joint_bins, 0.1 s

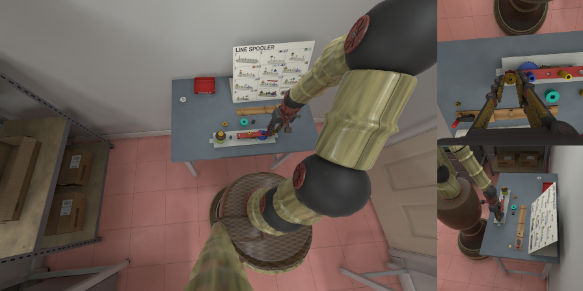R joints 17 10 30 118 1 21 -19, 421 -118 74, 0 1 -100, -2 100 1, 26. Torso joints 230. Camera 33 187 895, 36 -1 -93, -4 -100 0

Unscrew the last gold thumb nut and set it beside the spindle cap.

128 128 129 128 128 128 84 31 128
